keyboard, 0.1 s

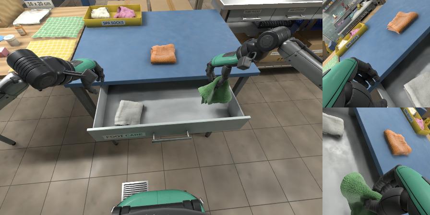R 212 407 403, 6 100 -6, -72 9 69, 2, tips 24 33 126, 21 54 122, 4 47 117, -13 96 122, -28 97 106. L -221 378 359, 2 99 15, -15 15 -98, 37, tips 15 -21 124, 21 -72 125, 4 -73 125, -12 -73 122, -28 -75 109. Base. Head -5 47. Camera 1267, 1 82 57, 100 -1 0

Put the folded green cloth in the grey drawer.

R> d1 k1 q3 l2 x2
